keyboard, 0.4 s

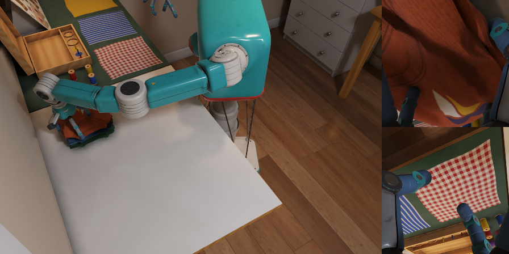R -138 783 1362, -9 99 -8, -63 -12 -77, 44, tips 0 -29 123, 96 0 108, 0 29 123, -96 0 109. L -436 922 815, 8 98 19, -85 17 -50, 103, tips 0 61 125, 86 0 117, 0 -56 125, -87 0 116. Base. Camera 982, 0 76 65, 100 0 0

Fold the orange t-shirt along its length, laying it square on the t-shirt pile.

L> d3 w1 x16 thumb 0 -7 0 index -2 0 1 middle 0 6 -1 ring 4 0 2
